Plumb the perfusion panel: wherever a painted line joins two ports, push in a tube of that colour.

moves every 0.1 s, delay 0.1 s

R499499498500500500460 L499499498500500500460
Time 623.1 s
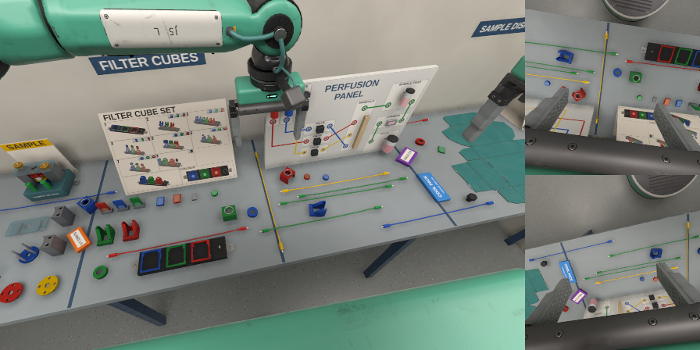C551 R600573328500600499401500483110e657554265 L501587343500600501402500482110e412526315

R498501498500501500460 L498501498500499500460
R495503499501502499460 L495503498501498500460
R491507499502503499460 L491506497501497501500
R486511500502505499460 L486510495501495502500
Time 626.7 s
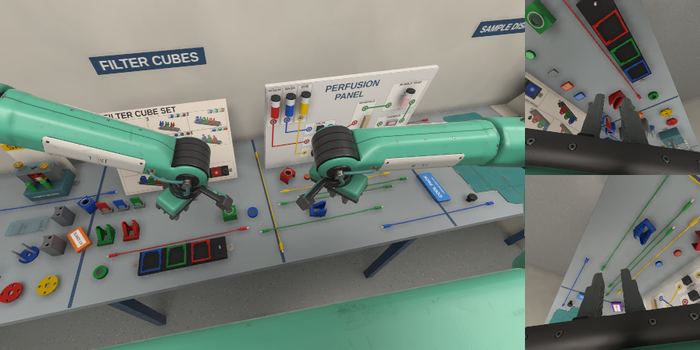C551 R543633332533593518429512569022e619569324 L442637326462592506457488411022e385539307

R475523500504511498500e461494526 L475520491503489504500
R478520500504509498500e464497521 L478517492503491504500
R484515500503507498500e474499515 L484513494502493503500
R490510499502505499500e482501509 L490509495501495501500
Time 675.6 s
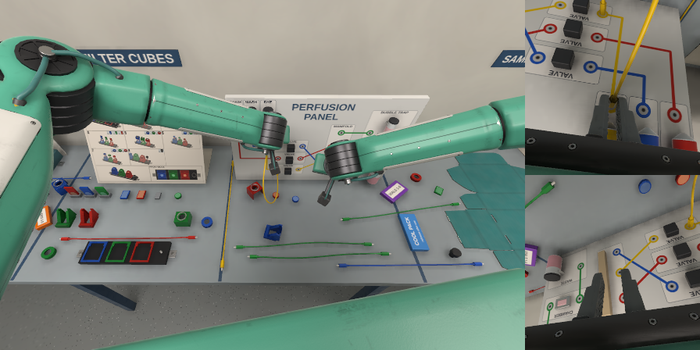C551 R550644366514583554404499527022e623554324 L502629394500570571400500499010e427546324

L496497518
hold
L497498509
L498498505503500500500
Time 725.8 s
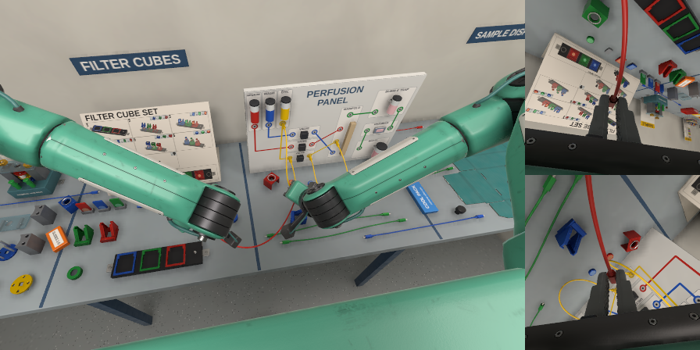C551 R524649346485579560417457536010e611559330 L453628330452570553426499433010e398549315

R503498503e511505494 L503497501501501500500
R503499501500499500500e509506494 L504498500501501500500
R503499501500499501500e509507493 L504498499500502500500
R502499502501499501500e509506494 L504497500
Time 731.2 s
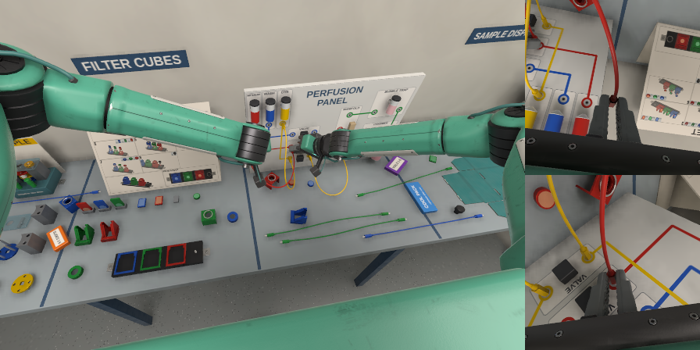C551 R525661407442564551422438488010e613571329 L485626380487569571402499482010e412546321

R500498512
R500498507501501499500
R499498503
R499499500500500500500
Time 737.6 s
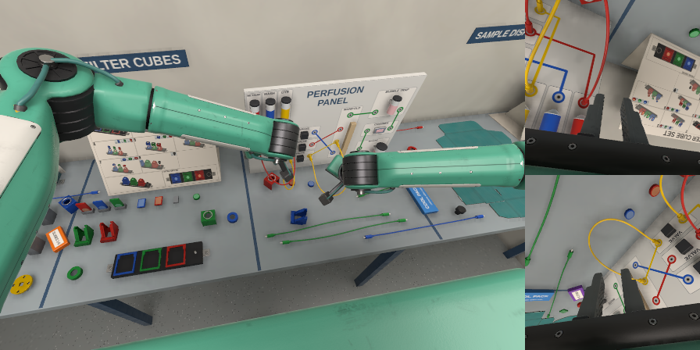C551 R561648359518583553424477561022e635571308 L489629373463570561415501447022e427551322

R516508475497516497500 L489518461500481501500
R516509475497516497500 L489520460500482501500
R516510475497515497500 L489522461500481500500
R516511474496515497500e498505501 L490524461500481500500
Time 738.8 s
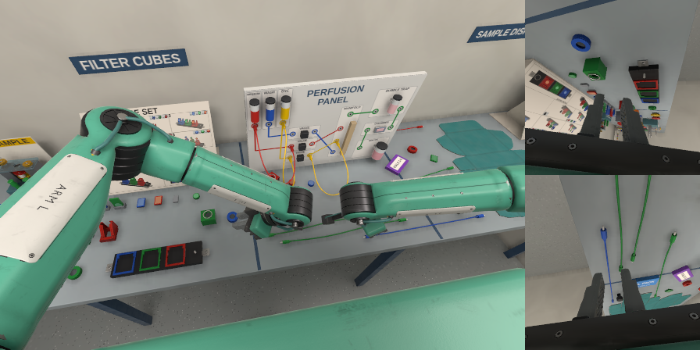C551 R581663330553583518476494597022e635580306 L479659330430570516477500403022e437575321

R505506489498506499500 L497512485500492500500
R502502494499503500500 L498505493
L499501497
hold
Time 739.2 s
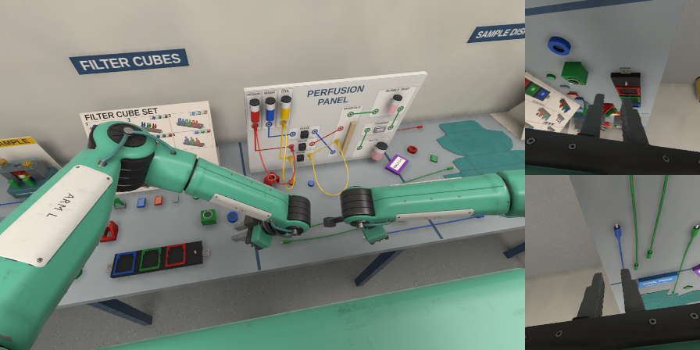C551 R582664328554583513482496598022e635580305 L478663326429570511484500401022e437578321

hold
hold
hold
L500499499
R500499500
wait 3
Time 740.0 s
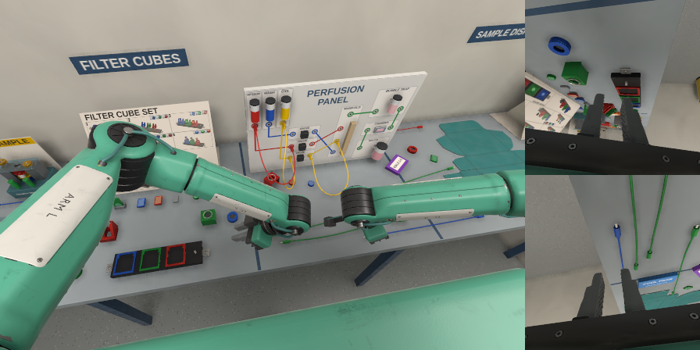C551 R582664328554583513482496598022e635580305 L479663326429570511484500401022e437578321

B500498500
B499493501
B498485503
B497477505
L502499499 B496469507
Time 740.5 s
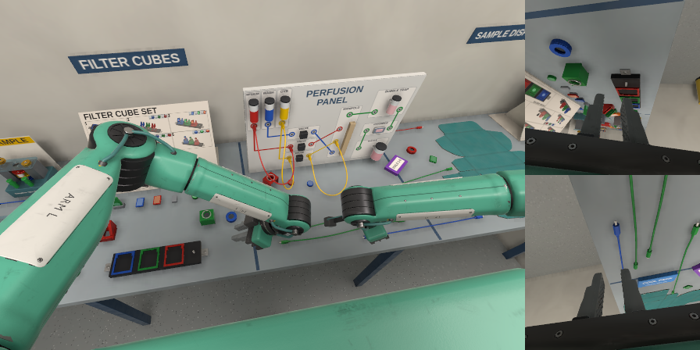C551 R583664328554583513482496598022e638580305 L479663326430570511484500401022e440578321

B495462508
R500499499 B494455509
B493449510
B493444511
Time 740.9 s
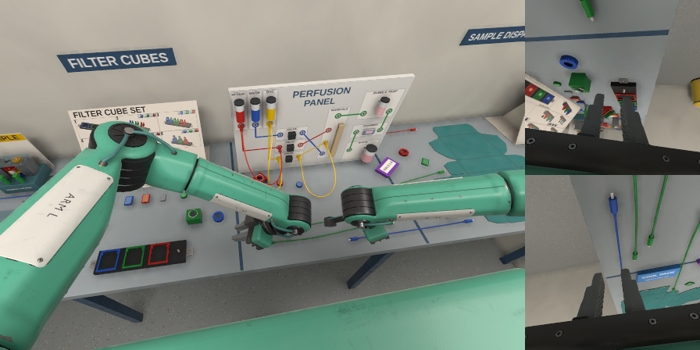C551 R583664328554583513482496598022e639580306 L479663327429570511484500401022e440578321

B493440512
B492436513
B491433514
B491431514
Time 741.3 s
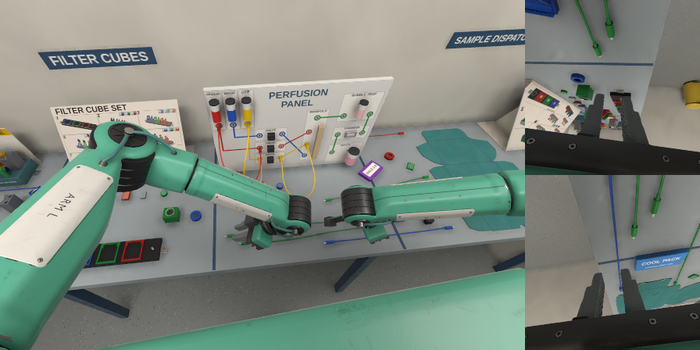C551 R583664328554583513482496598022e639580306 L479663327429570511484500401022e441578320

B492430514
B492430514
B492431514
B491433514
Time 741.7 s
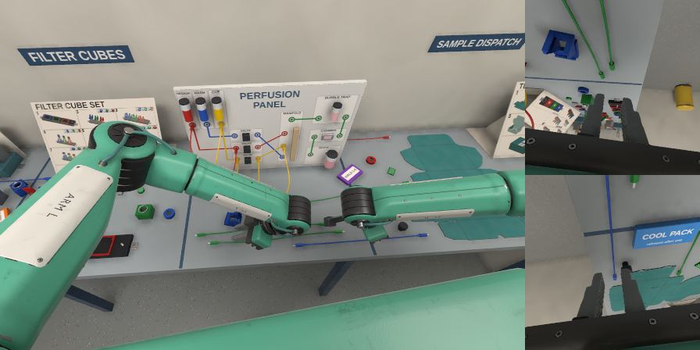C551 R582664328554583513482496598022e635580305 L478663327429570511484500401022e437578321

B492436513
B492441512
B493445511
B494450511
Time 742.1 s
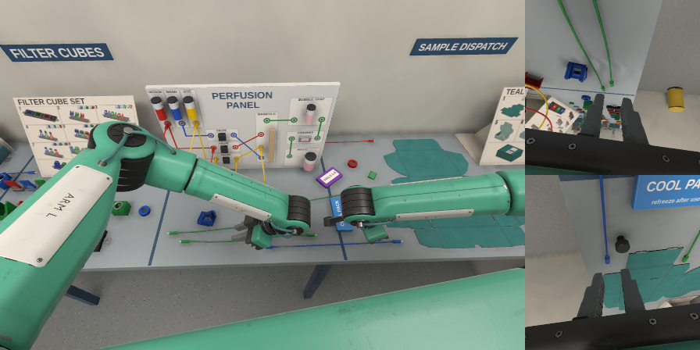C551 R582664328554583513482496598022e637580306 L478663327429570511484500401022e438578321

B495456509
B495463508
B496470506
B497478505
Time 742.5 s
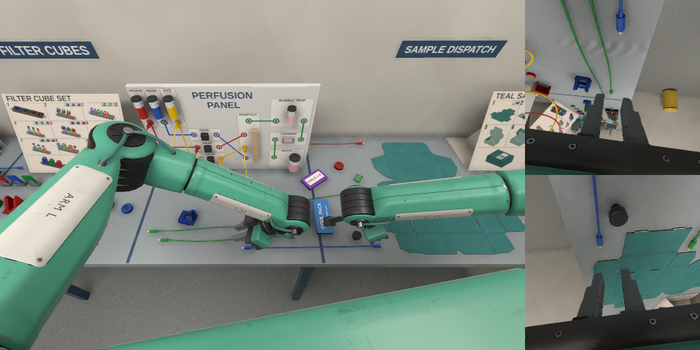C551 R582664328554583513482496598022e634580305 L478663326429570511484500401022e436578321

B498486503
hold
hold
hold
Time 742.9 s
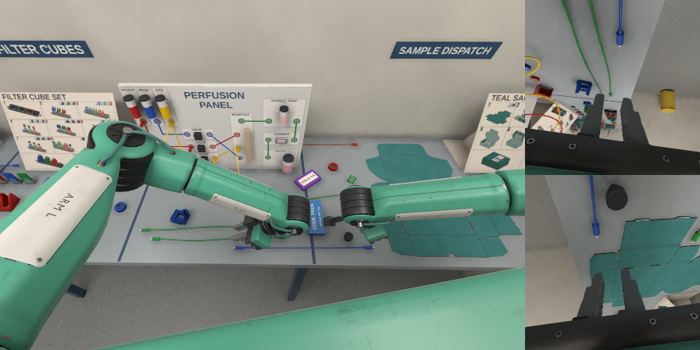C551 R582664328554583513482496598022e635580305 L478663326429570511484500401022e436578321

hold
hold
hold
hold
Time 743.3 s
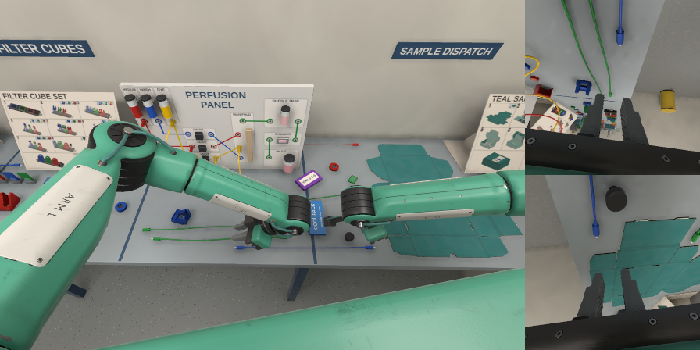C551 R582664328554583513482496598022e635580305 L479663327429570511484500401022e437578321

hold
hold
R501502498500502500500 L501502499500498500500
R503506498499504499500 L503506498500496500500
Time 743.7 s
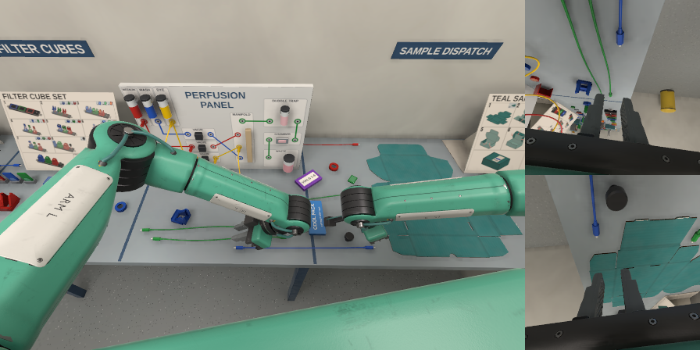C551 R583665328554583512483496598022e636581305 L479663327429570510485500401022e437579321

R504513498499507499500 L504513497500493500500
R504519498499509499500 L504520498500491500500
R503523497498509499500 L503524498500491499500
R502523497498507499500 L502523497501493499500
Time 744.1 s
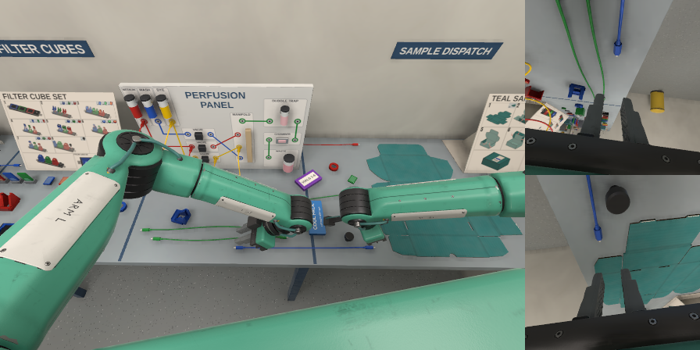C551 R584673327556582504494499600022e633584306 L481671326429570502497499400022e440585319

R500517498499505499500 L500518497501496500500
R500511498 L500512498500498500500
R499505498 L499505499
R499501498
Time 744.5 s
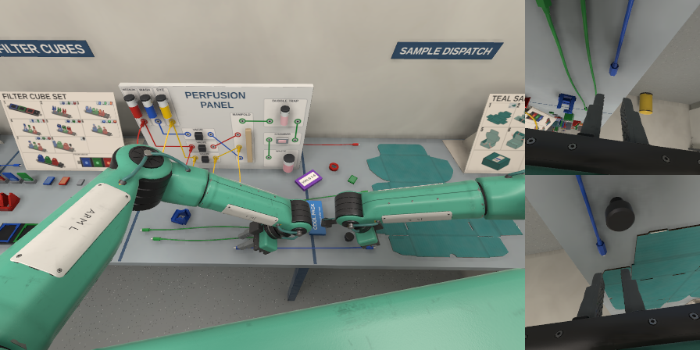C551 R585678327557582500499500600022e631587307 L481677326429570499501500400022e442590317

hold
hold
R499504497 L499504500
R499509495500501500500 L498509501
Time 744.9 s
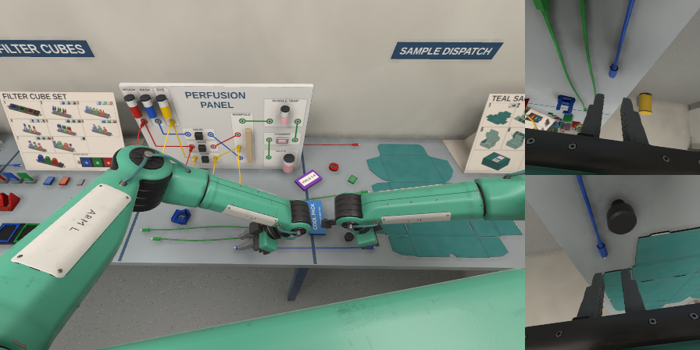C551 R585679326557582501499500600022e631588307 L481677326429570499501500400022e442590317

R499516493 L498516502
R499520494 L498520502501500499500
R499519495 L499520500
R499515497 L499515499
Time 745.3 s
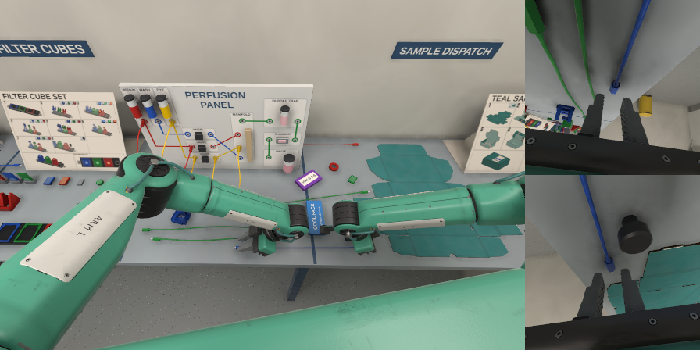C551 R584688324557582500500500600022e629592307 L480686327429570499501500400022e443594316

R499509499 L500510499
R500505499 L500505499500500500500
hold
L499500499
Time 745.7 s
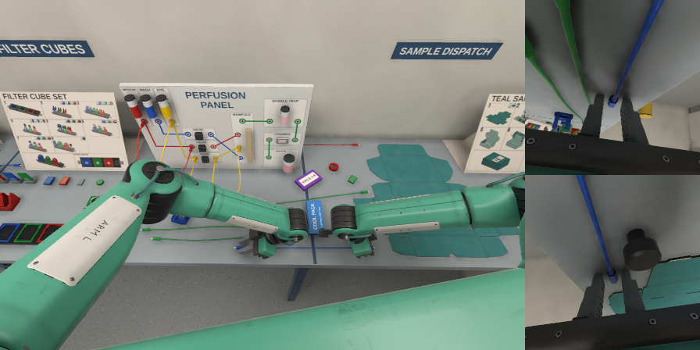C551 R585689324557582500500500600022e628593308 L480688327429570499501500400022e445596315

hold
hold
R500501499501500500478 L499500499500500500478
R500500499
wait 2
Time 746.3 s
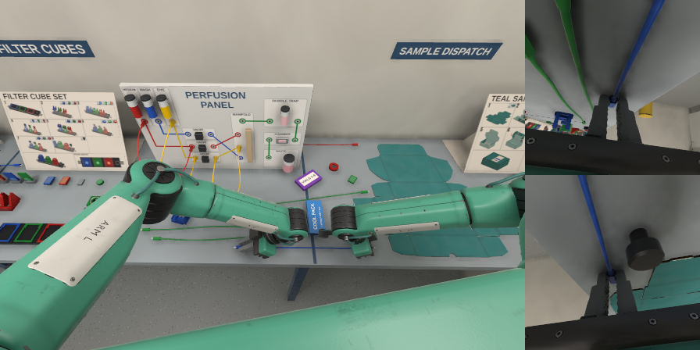C551 R585689324558582500500500600010e628593308 L480688327429570500501500400010e445596315

hold
hold
R500500500500500500500
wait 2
R499496500 L499496499
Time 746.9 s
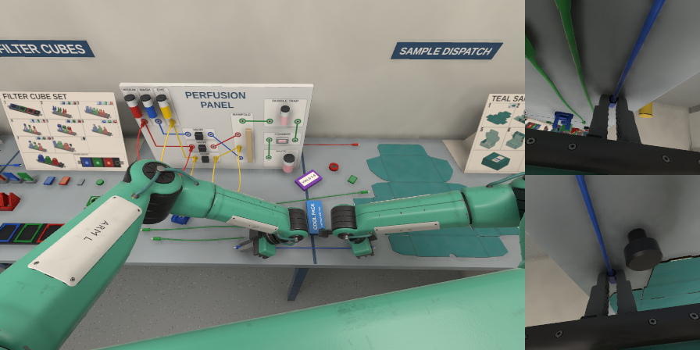C551 R585689324557582499500501600010e628593308 L480688327429570500501500400010e445596315

R498490500 L500490499
R497480500501498501500 L501480500500502500500
R495471500502496501500 L501471500500505500500
R490465502502492502500 L498465502500508500500
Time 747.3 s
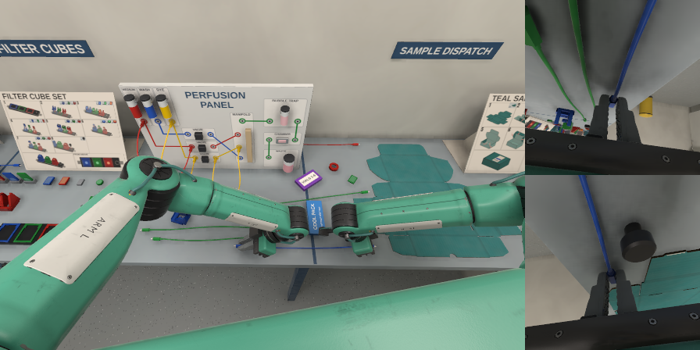C551 R583682324556583503497499600010e630590306 L481681327429570502498500400010e443591317

R482463506503489503500 L494463504500510500500
R472467512504487503500e493489512 L485467509500512500500
R461474516504486503500 L477472512500514500500
R452481520504485503500 L469479515500515500500
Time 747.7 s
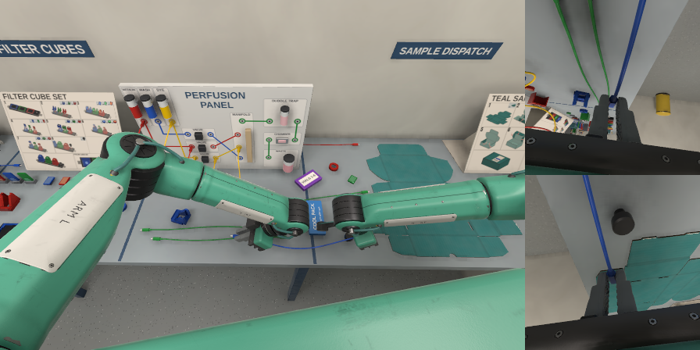C551 R572669329551585516479493598010e628585311 L475667331431570514480500402010e435578321

R447486523504485504500 L465483517500515500500
R445488524504485505500 L463484517500515500500
R445488523504485505500 L464483517501514500500
R444487523504485504500 L464483517501514500500
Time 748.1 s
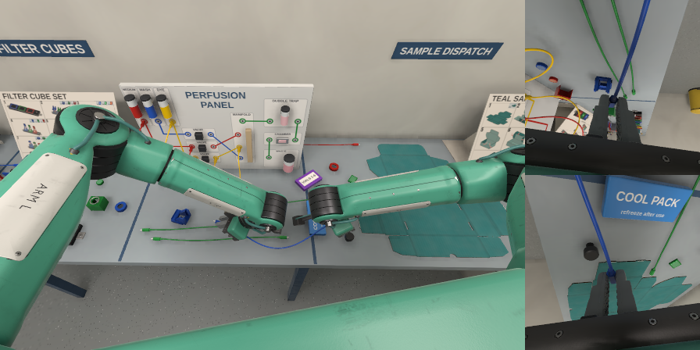C551 R553665338541586529462487591010e616587321 L463661337435570528461500408010e422566322

R444487524505485504500 L464484518500515500500
R444487523505485504500 L464484518500515500500
R444487523504485504500 L465483518500514500500e459481489
R444487523504485505500 L466482518500514500500e454486485
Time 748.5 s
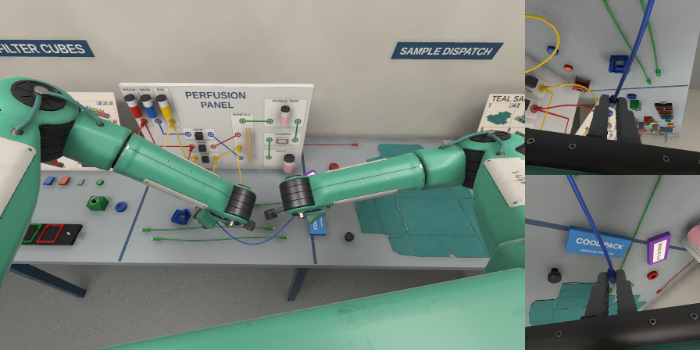C551 R530660348528586543444479580010e601587330 L448654345442570541442501418010e407555318

R444487523504485505500e467493517 L465483518501515500500e454486482
R445487522504485504500 L466482518501515500500e452490478
R445486522505485504500 L467482518501515500500e454488476
R445487522505485505500 L467483518500515500500e455488473
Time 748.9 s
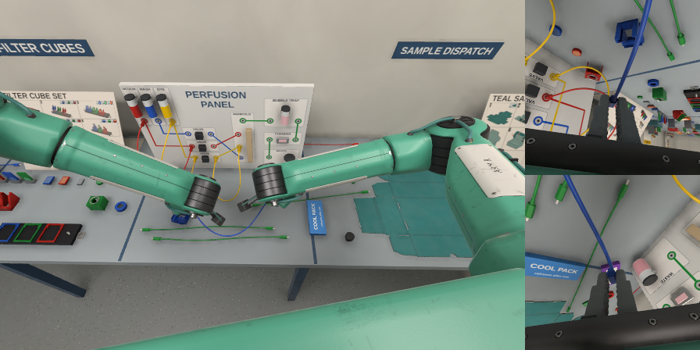C551 R507655358513585552429471565010e587584336 L434647353452570553426501432010e387550309

R445487522504485505500 L468482519500515500500e454491469
R448487521504485504500 L470482518501514500500e456496467
R452488519504486504500 L472483517501513500500e462501468
R462490515503489503500 L478486513501511500500e472501474
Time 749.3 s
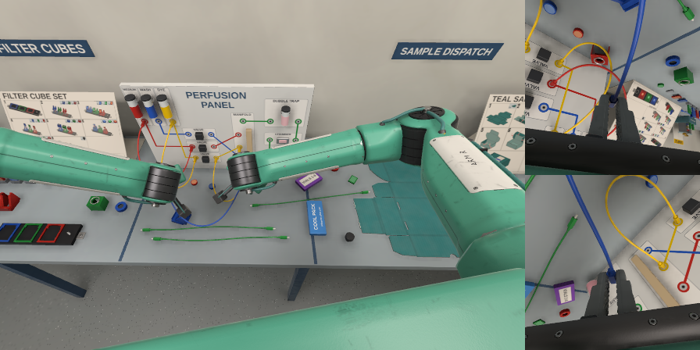C551 R484650368496582558419463546010e575581340 L421640361464570562414501450010e370547296

R472492511502492503500 L484489510501508500500e478502479
R483495506502495502500 L491493505500505500500e486507486
R492497504 L496495503e492508492
R495498502501498501500 L498497502500501500500e496506496
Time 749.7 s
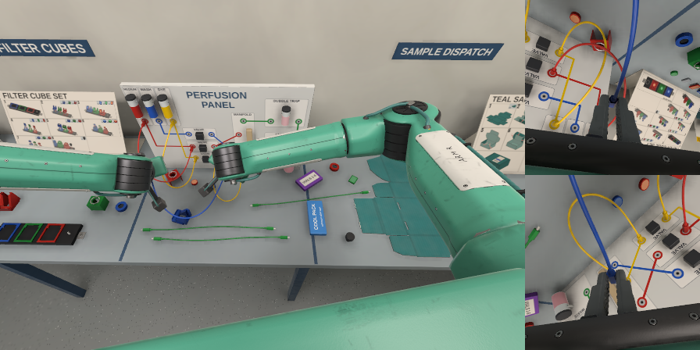C551 R473647372487580559416459537010e570581341 L415636365471570565409501459010e363549289

R496498501 L498497502500501500500e498500498
R496498501500498501500 L498497501500502500500e498498498
R495498501 L498497501
R494498502501498500500 L497497501501502500500
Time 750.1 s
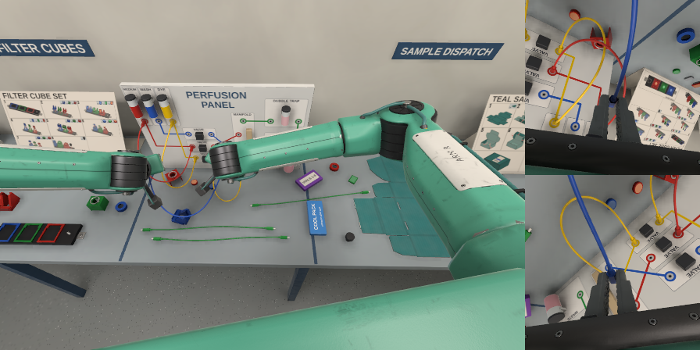C551 R471647373485579559416458534010e569581341 L413636366473570566408501461010e361549287

R492497503501498501500 L496496502501503500500
R486495505501496501500 L492493504500504500500e492503490
R477493508502493502500 L488490508500506500500e487506484
R467491512503491503500 L483487511500509500500e486501481
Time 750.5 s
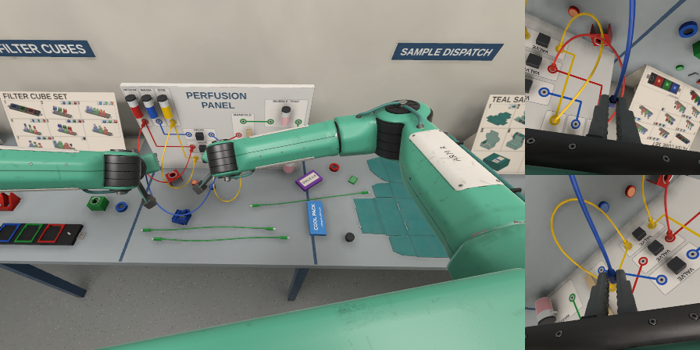C551 R465646375481578559415457530010e565580341 L410634368476570567406501465010e357549282

R461490515503490503500 L479485514500511500500e486496480
R460490515503489503500 L478484515500511500500e487499480
R462491516503489503500 L479485514501511500500e489501482
R467494517503490503500 L481485513501511500500e491498484
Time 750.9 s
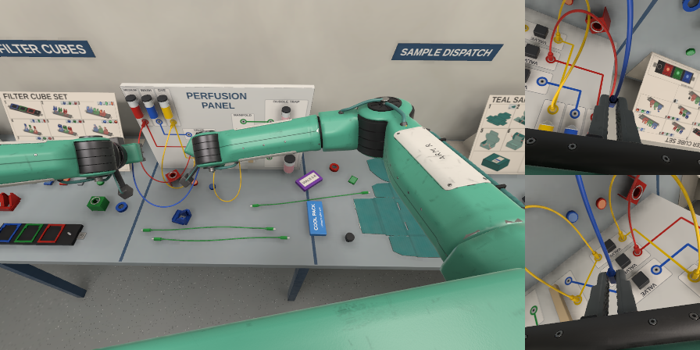C551 R450643382469575559413453515010e555579342 L401629374486570570402501480010e352549273

R472497519502491503500 L483485514501510500500e493497487
R478502521502493502500 L485488514500509500500e495502491
R483504523501496502500 L486491515500508500500
R488505523501498501500 L487495515500506500500
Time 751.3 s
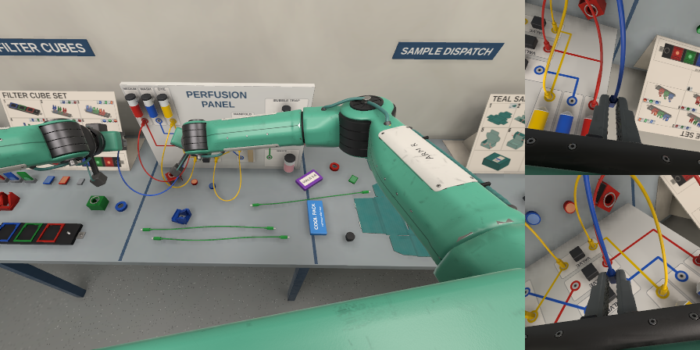C551 R437642392460572557414449503010e547579341 L393623381498570572400501496010e349547269

R492505521 L490497515501504501500
R496503516 L494499512501503501500
R500501511 L497500508
R501499504 L499500504
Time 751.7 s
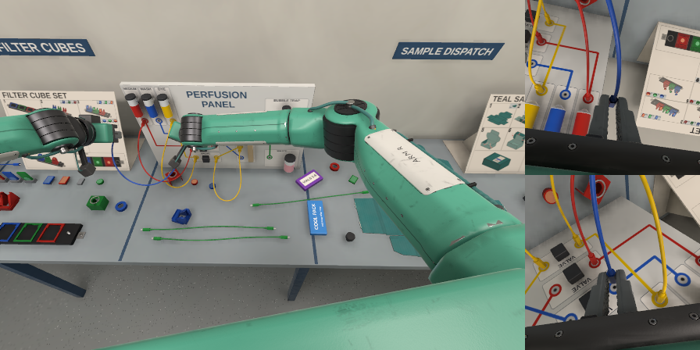C551 R434644399459572557414449503010e542580340 L389623386501569572400500500010e350546270

R501499500
hold
hold
hold
R502499499 L502498499
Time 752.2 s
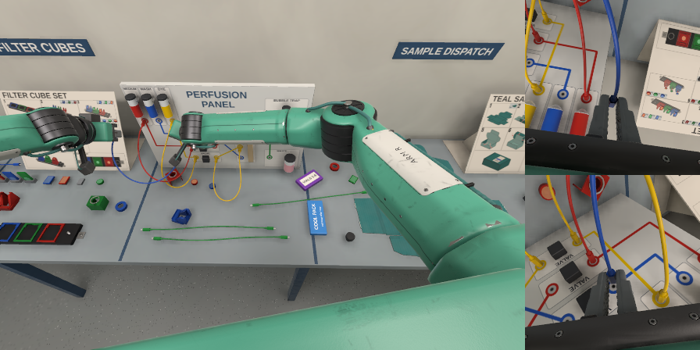C551 R434644400459571557414449503010e541580340 L389623387500569572400500500010e350547271

R503499499 L503498499
R504499499 L504498499
L503499499499500500500
hold
L501499499500500500500
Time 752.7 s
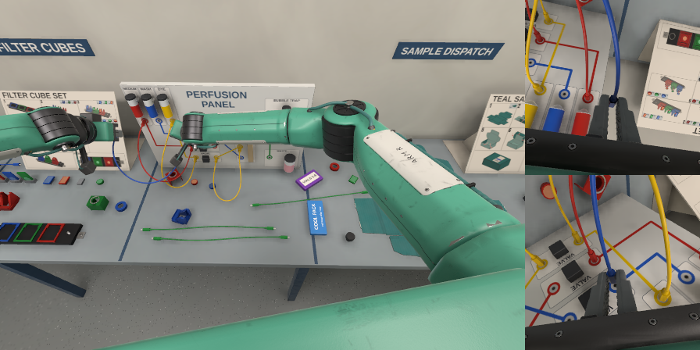C551 R435645400459571557414449503010e542580340 L390623387501570572400501500010e351546271

hold
R501499501500499500500
R501500504
R501500506
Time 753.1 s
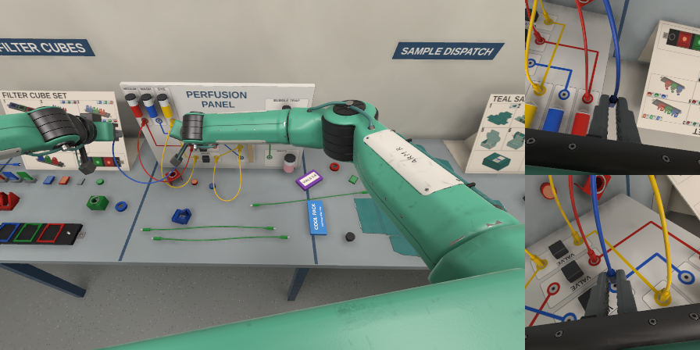C551 R434645401459571557414449502010e542580340 L390623387501570572400501500010e351546271

R501499506
R502499506
R502499505500500500500
R502499506
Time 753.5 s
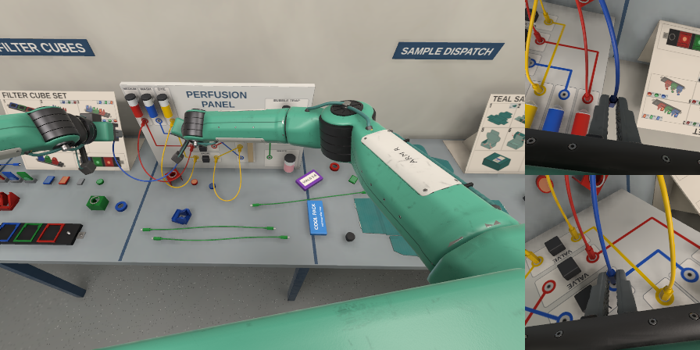C551 R434645404459572557414449502010e541580339 L390623387501570572400501500010e351546271

R502499508
R503499511501501500500
R504500515503502500500
R505500517503503500500
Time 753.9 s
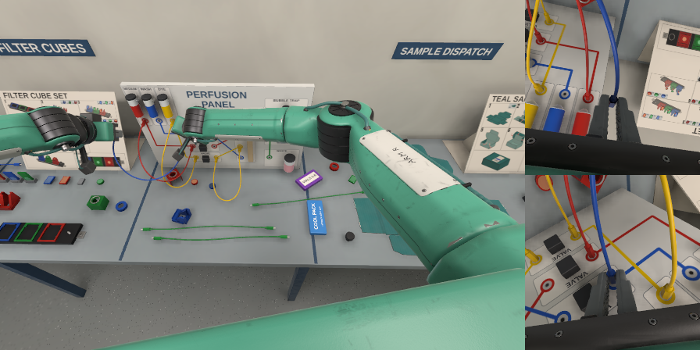C551 R434645406459572556414449502010e539580340 L389622387501569572400501500010e351547273

R506500519504503500500
R507500518
hold
R505499512502502499500
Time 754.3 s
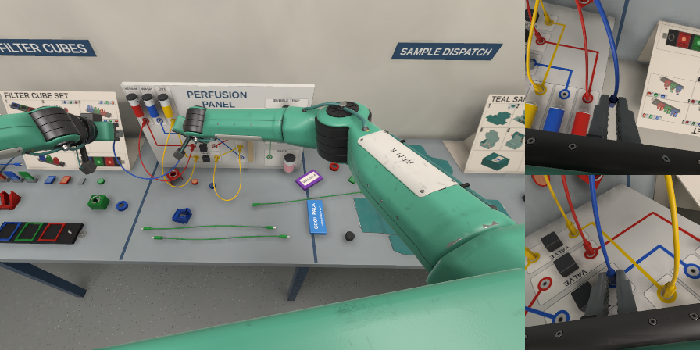C551 R434645408459571557414449502010e539580341 L390623388501570572400501500010e351547273

R503499507501501499500
R502499502501501500500
R501499499501500500500
R501499498
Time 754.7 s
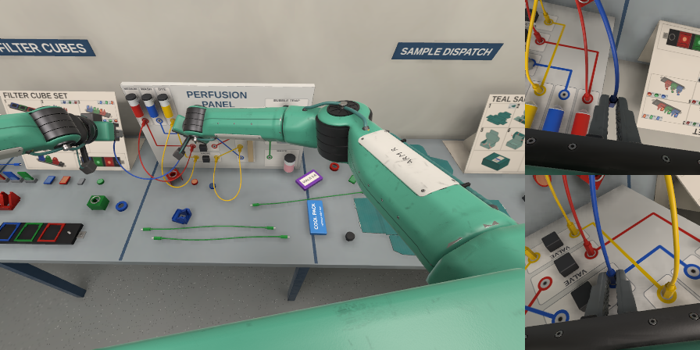C551 R434645406459572556414450502010e540579339 L390623387501570572400501500010e351546272

hold
hold
hold
hold
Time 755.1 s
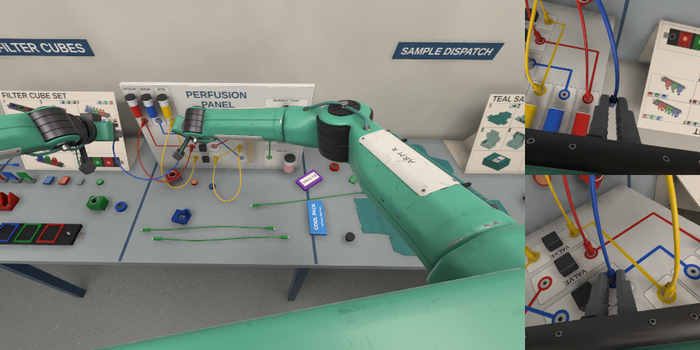C551 R434645406459572556414450502010e539579339 L390623387501570572400501500010e351546271

hold
R501499499500500500512 L505499498
R501499500 L509499498
R502498499 L515499499
R505499496 L521500500
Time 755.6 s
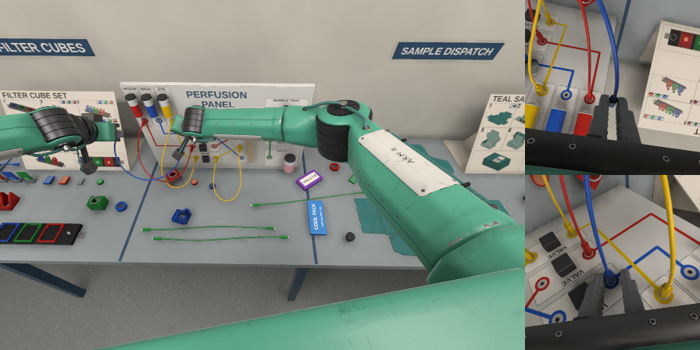C551 R434645406459572556414450501022e539579339 L392623387501570572400501500010e351547272

R506496491499502500500 L528500500
R508494486499503499500 L531500499
R510490480500504498500 L531499499
R512490475500505497500 L528500500e512500518
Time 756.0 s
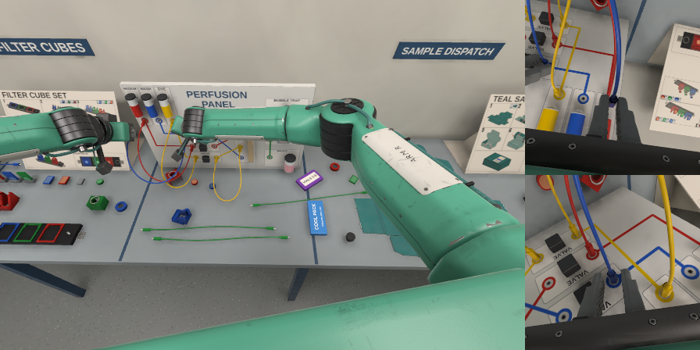C551 R436643401462573557413451504022e542578340 L404623387500570572400500500010e354548277

R516490472499507496500 L523502504
R522489471499508494500 L519504509
R529488471499509494500 L514507516
R533486473499509494500 L509507522
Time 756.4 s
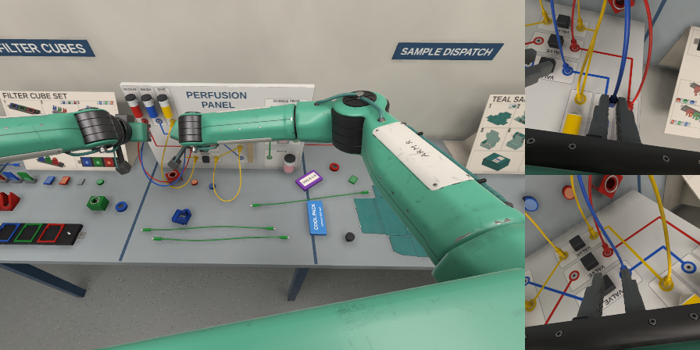C551 R445639389474576560411458514022e548574342 L412626391501570572400501500010e359549285

R533486477499509494500 L504507524
R530488481499507495500 L501506523
R522490486499505496500 L500504516
R515493491499504497500 L500502509
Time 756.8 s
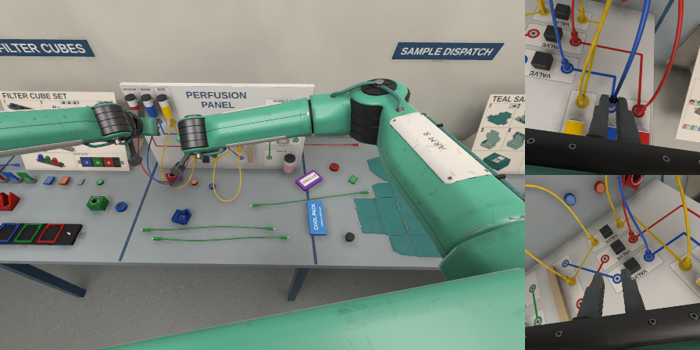C551 R456634382484577561410464523022e555569343 L412629400501570572400501500010e364551291

L501499504
R503499498
hold
hold
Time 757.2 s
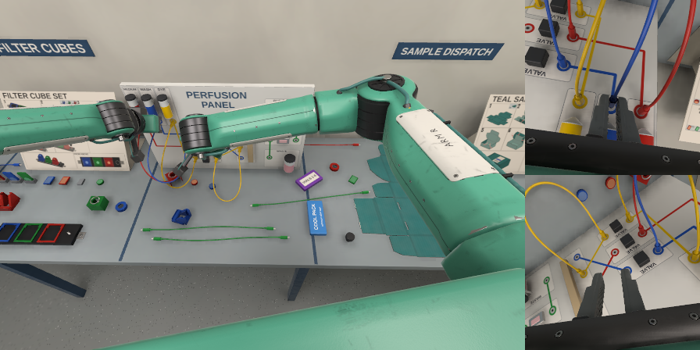C551 R458633380488578561410466526022e555569343 L412629402501570572400501500010e365552292

L500499501499500501500
L499500503
L500499503
L501499503
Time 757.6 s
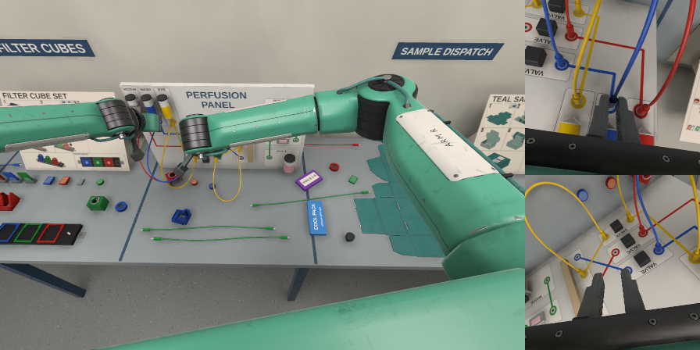C551 R458633380488578561410466526022e555569343 L412629403500570571400500500010e366551293

L502499504
L502499505
L502499506
L501498507
